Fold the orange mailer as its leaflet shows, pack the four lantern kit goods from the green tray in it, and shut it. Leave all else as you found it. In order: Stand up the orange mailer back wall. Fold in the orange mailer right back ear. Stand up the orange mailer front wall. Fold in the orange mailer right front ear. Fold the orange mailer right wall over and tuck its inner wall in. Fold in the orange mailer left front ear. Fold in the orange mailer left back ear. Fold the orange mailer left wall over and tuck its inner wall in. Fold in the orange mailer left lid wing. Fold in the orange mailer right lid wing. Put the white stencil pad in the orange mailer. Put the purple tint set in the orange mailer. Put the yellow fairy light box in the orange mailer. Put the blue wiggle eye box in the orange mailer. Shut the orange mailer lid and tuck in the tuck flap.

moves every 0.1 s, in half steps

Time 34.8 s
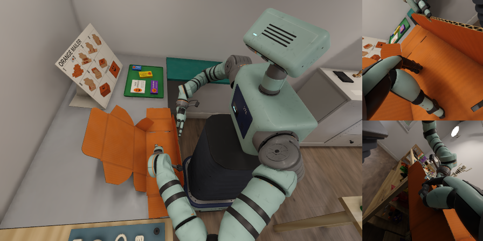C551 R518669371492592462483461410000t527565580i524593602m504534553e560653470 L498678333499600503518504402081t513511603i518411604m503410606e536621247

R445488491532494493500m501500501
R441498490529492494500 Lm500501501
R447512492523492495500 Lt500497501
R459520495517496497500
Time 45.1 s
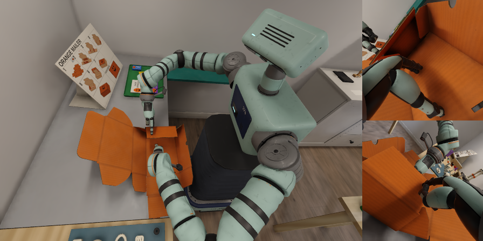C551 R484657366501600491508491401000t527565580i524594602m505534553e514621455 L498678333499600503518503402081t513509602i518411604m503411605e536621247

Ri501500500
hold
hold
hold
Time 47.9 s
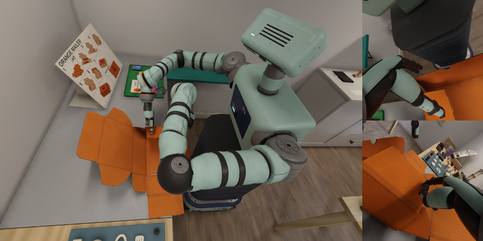C551 R483657366501600491508491401000t527565580i524593601m505534553e515621456 L521646358466592480421460453081t513511603i518411604m503410605e510592285

L510526524496516502500
L503542520499508502500
Ri500498501 L500552517
Ri500499501 L498554516
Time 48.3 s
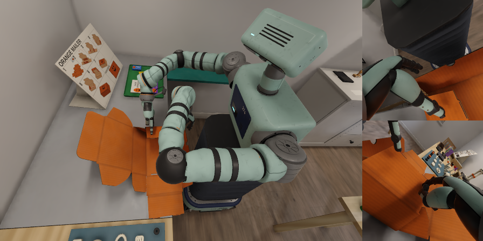C551 R483657366501600491508491401000t527565580i524593601m505534553e515621455 L521656363464591480419459458081t513511603i518411604m503410605e509598293

R497492518494502498500 L500538510
R490484545487504494500i500497501 L502514504
R486492568483506490500i500498501
R481508585478506487500i500500501
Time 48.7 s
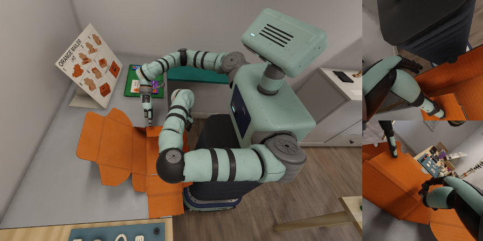C551 R481655377506598480503480402000t527565580i524591602m505534553e520622463 L521660364464591480419459458081t513512603i518411604m503410605e509602294

R477522587473506486500i500501500
R473532579473506486500
R470548552473504486500 Lt500498501
R467566518470500486500i500501499 Lt499497501
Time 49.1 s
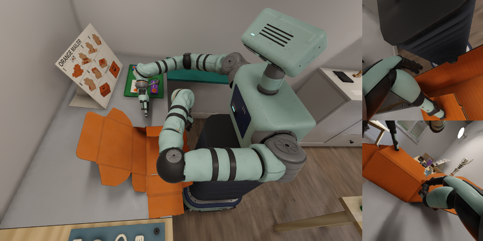C551 R474664391516590459497459409000t527565580i524592602m505534553e528630467 L521660364464591480419459458081t513512603i518411604m503410605e509602294

R462576498470498486500
R460578487472496487500e474566405
R460566469480498493500e467554391 Lt500497501
R462548451491500496500e460526391
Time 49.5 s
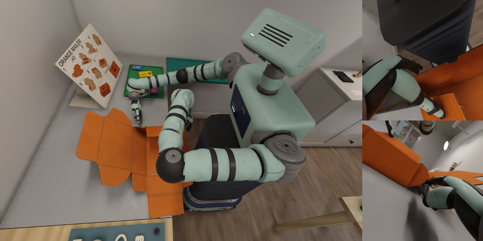C551 R465680387523579443495443418000t527565580i524592602m505534553e524644449 L521660364464591480419459458081t513511603i518411604m503410605e509602294

R477524439e471512410 Lt500496501
R498504434502500501500e490514441 L501500498
R504496453e496508470
R504496481
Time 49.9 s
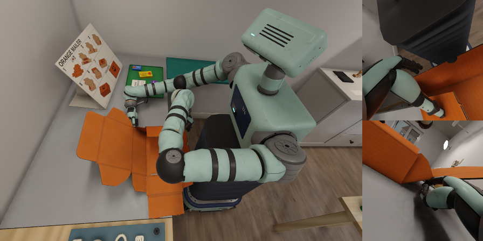C551 R464682376524579443495442418000t527565580i524592602m505534553e521647436 L521660364464591480419459458081t513510603i518411604m503410605e509602294

Lt499497501
hold
Ri501500500
Lt499497500
hold
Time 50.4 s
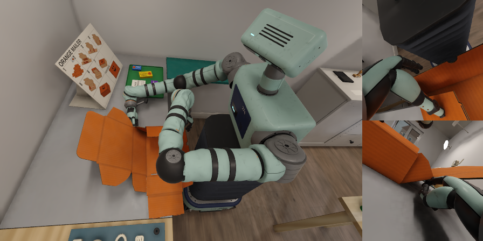C551 R463682376524579443495443418000t527565580i524592602m505534553e521647436 L521660364464591480419459458081t513510603i518411604m503410605e509602294

R504496498 Lt499498500
Lt499497500
Lt499497501
Lt498496501
hold
Lt499495501
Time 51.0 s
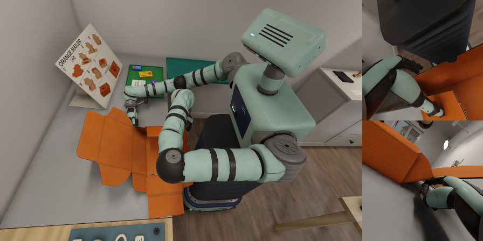C551 R464682376524579443495443418000t527565580i524592602m505534553e521647436 L521660364464591480419459458081t513509603i518411604m503410605e509602294

Ri500501500 Lt499494501
Lt499495501
Lt499497500
hold
hold
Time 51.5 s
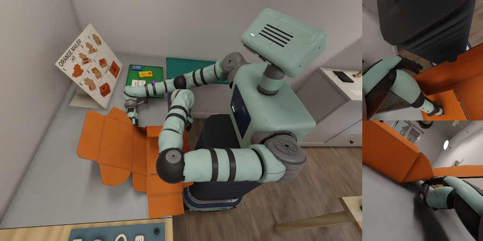C551 R464682376524579443495443418000t527565580i524593602m505534553e521647436 L521660364464591480419459458081t513508603i518411604m503410605e509602294

hold
Lt500497501
hold
Lt500497501
hold
Lt501497501
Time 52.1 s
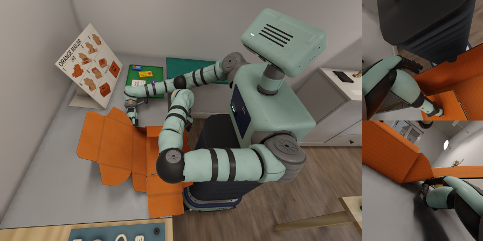C551 R464682376524579443495443418000t527565580i524593602m505534553e521647436 L521660364464591480419459458081t512508603i518411604m503410605e509602294

R506490499 L501500498499502502500
R512478501504498505500 L497504500498502506500
R518472503506496509500 L489504502499502504500
R519474501505496511500i501500500 L476502500501504498500
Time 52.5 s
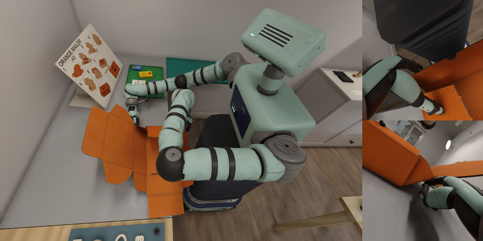C551 R465679376522581446498445417000t527565580i523592602m505534553e523647440 L520661364461590480420456459081t514507604i518411604m504410605e509602295

R517478500503496510500 L470500498502506494500
L481500496503504495500t499499500
Lm500502500
Ri503501499
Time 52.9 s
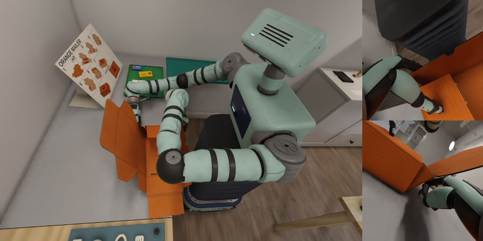C551 R467677377519583447501446416000t527565580i523592602m505534553e524648443 L516661364463591482417459461081t513505604i518409604m504409605e509603294

Li499502501
hold
R508492499502498504500i503502499 L487500498501500498500i499503501m500503501
R514484498505494511500i503501499 L469502495503502492500
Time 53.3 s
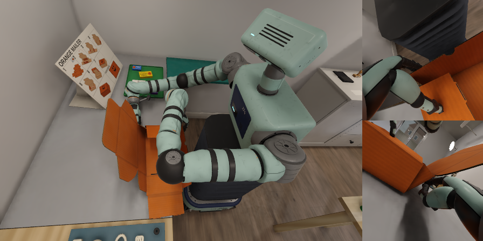C551 R468676377519583448502447416000t527565580i523592602m505534553e524648443 L515661365464592483417460461081t513505604i518410604m504410605e509603294

R521482498505494513500 L459502495504506491500i499503501
R524484500505494513500i504500500 L456502496503506492500m499502500
R519488501503494510500i504501500 L468508500503500492500t501501499i499503501
L486512502506492492500
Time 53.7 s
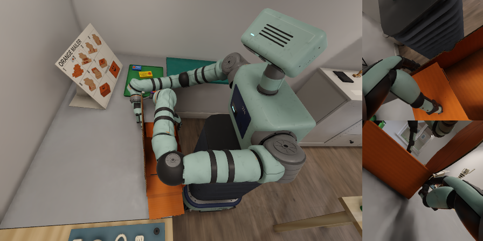C551 R471674377513587452509450414000t527565580i525591602m505534553e527648447 L507662365470594486413467463081t512505604i517412604m503411605e509606294

R506496499 L495514504506486492500t502500500
R506496499499500502500 L498514506506484492500
Ri502502499 L499512504505488493500
L499504502
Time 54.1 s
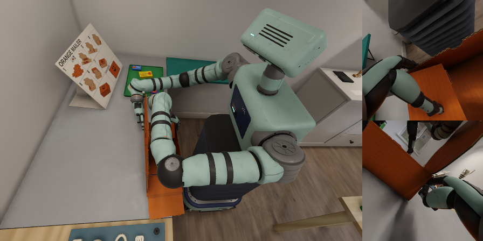C551 R471674377512587451510450414000t527565580i525591602m505534553e527649447 L506665366477596487416474453081t513506603i517412605m503411605e510610293

Li500499500
Ri501502499
Lm500500501
hold
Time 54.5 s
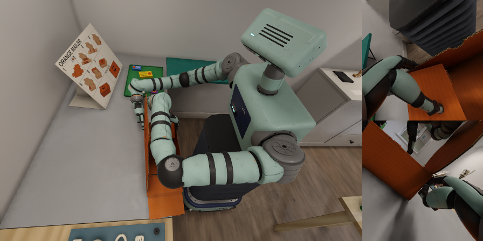C551 R472674377513586451510450414000t527565580i525592602m505534553e527649447 L506665366477596487416474453081t514506603i517411604m503411605e510610293

R491496516503500502500i501502500 L506498502501490498500
R477496540507500505500 L513498509501478498500
R486492561509502509500 L516498512501474498500t500499500i501499500
R507486576509504511500i499498500 L517498514501472498500m500500499
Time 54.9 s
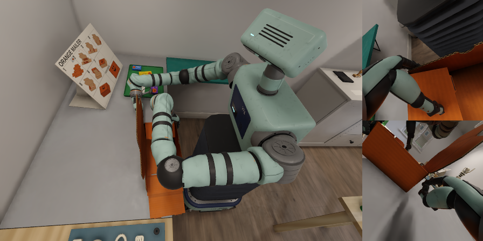C551 R468673388508589456511455411000t527565580i526594602m505534553e527646451 L508665368480597484424475440081t514507603i518411604m503411606e510610293

R535466557512506514500 L514498512501472498500
R558446519517508514500i499499500 L506496509501472498500
R561440477519508511500 L500496507501472498500t499498500i499500500
R551446446521506508500 L495498507503472500500
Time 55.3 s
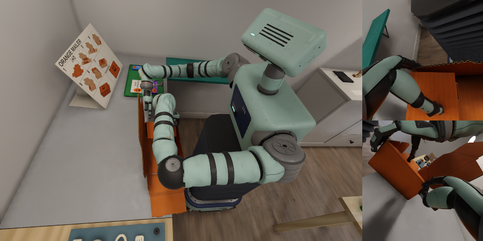C551 R479663390496595468509469405000t527565580i525592602m505534553e535643464 L509665371485597481439476425081t513506603i518410604m503410605e510609292

R535464434521504505500 L494500505502470501500
R519484435517502504500 L494500505500472500500
R512508449510500503500 L494498505500472500500
R507528466 L494496505500472500500t502499500
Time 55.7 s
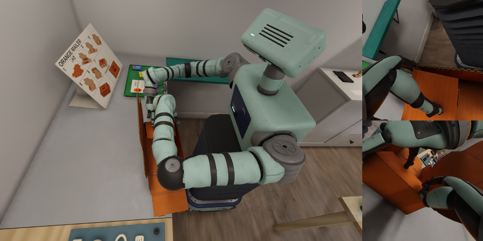C551 R483662378493598479508480402000t527565580i524592602m505534553e530640461 L507665372490597478457475413081t512506603i518411604m503410605e510609292

R506524482 L497484505500480500500t502499501
R505508493 L502470501t501497502i500501500m500502500
L501470498507494500500t500488502i500506501m500507500
L495480497513490499500t499484501i500511501m500513500
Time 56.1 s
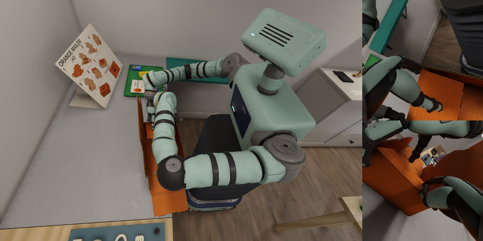C551 R483664377493597478509479403000t527565580i524593601m505534553e530643459 L507660373492598480465478409072t513499605i517415605m503415605e510606290

R502500497 L492490494515486496500t499488500i500514501m500513500
Ri500498501 L492492494517484497500t500491499i500512500m500513500
L491492496516486499500i500511500m500512501
L493492495517486497500t500492500i500507500m500512500
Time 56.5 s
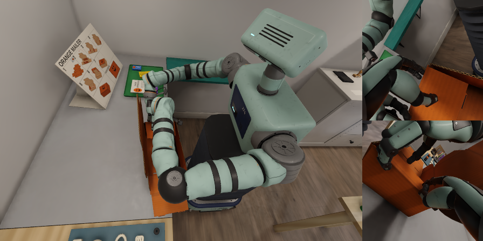C551 R483665376494597478509479403000t527565580i524593602m505534553e530643459 L505659373495600491475490404045t513488604i517429605m503431605e511609284

L493492495517484497500t500496500i501500500m500499500
L493492495516484499500t501486498i500506500m500499499
L493492495514486498500t502478494i500514498m500504498
Ri501497501 L493492495515486496500t501479495
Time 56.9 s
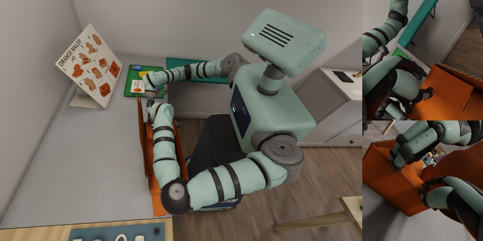C551 R483665376493597478509479403000t527565580i524593602m505534553e530643459 L503658372498600503487502401021t514471601i518439605m504435604e514612278

L492492497517484497500t499508502i500501500m500502501
L492492497516484499500i500498501m500503501
L493492495516486499500i500497501m500502501
L493492495517486497500
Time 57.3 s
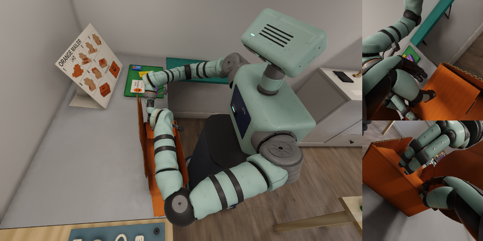C551 R483665376494597478508479403000t527565580i524593602m505534553e530643459 L501657372499599515499515401030t513481605i518439605m504438605e516616273

L495492497517484497500t500502500
L493492495516484499500
L497494498511490498500
L500496500
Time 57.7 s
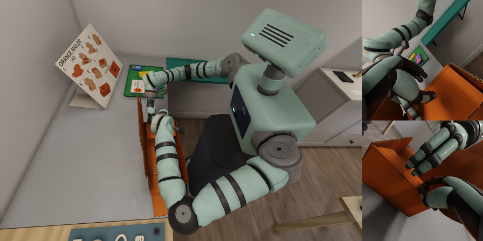C551 R483665376493597478508479403000t527565580i524592602m505534553e530643459 L499656372499597524508524403031t513482604i518439605m504439605e519620269

hold
hold
L504510508500496500500
L505524513500492500500
L505530511
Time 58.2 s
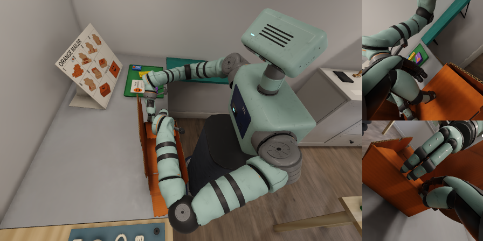C551 R483665376493597478508479403000t527565580i524592602m505534553e530643459 L500658373498597524510524403031t513482604i518439605m504439605e520622270

L503534502
Ri499500500 L504540498
R500494500i499501499 L502542497
R502480501i500502499 L501542498
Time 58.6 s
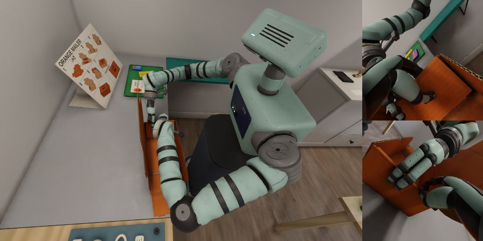C551 R483665376493597479509479403000t527565580i524591602m505534553e530643459 L500667373498597524512524404031t513482604i518439605m504439605e522627270

R501468506 L503538500t500501500i500502500m500502500
R498472516500496500500i500501500 L503524500i501500500m500504500
R497480528 Lm500504500
R494486535500496500500 L503504500m500499500
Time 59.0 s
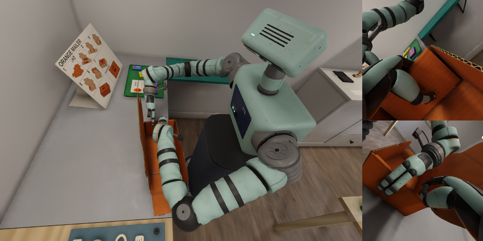C551 R483659380494597479510479403000t527565580i524593602m505534553e529639462 L500672374498597524512524404032t513483604i518437605m504441605e523630271

R494490535500494500500 Lt501484497i499511498m500504499
R497494522 L503500500499500502500t503468490i499521494m500509497
L502500501496500502500t505460481i499528489m500514494
L503498502496500499500t505465482i499524490m500513494
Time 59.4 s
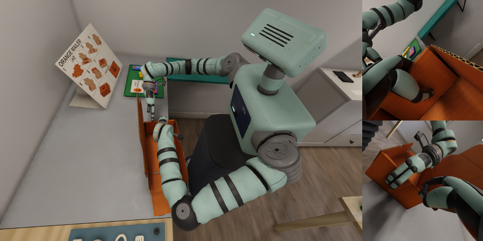C551 R482659385494597478513479403000t527565580i524592602m505534553e530637465 L500672374498597522512523403017t513474603i520444604m503444604e522630272

L504498501496500499500t504466482i497525489m501515494
L502494501497500500500t503476487i495521491m501510497
L502494501497500500500i498522490m501511496
L502496501496500499500t505473485i500523490m500512496
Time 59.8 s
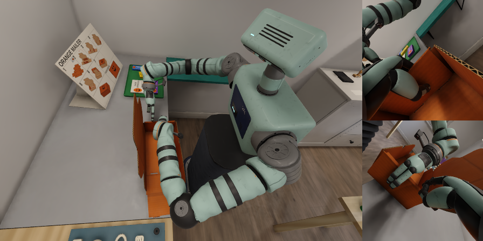C551 R482658385494597478513479403000t527565580i524592602m505534553e530637465 L500672374498598520512520403004t512466601i517451603m504450603e521629273

L502496501496500499500t506471483i500523489m500512495
R503498500 L502496501494500501500
L503496502494500501500t506469482i500523488m500512494
L503496502496500499500
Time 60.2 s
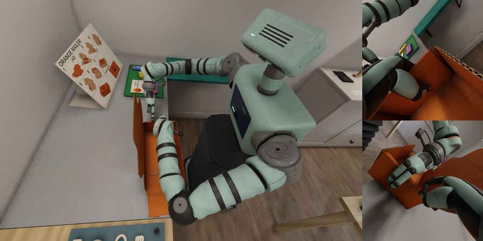C551 R482659385494597478513479403000t527565580i524592602m505534553e530637465 L500672375498599515512516402003t512467602i517452604m503451603e520627274

L503496502496500499500
L502496501
L502496501496500499500
L502496501496500499500
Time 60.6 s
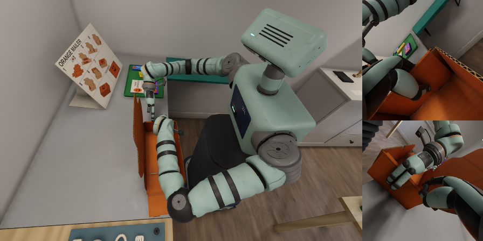C551 R482659385494597478513479403000t527565580i524592602m505534553e530637465 L500672375499599512512512402003t511467602i517452604m501451603e519626276

L502496501497500500500
L502496501497500500500
Lt507469481m503513494
hold
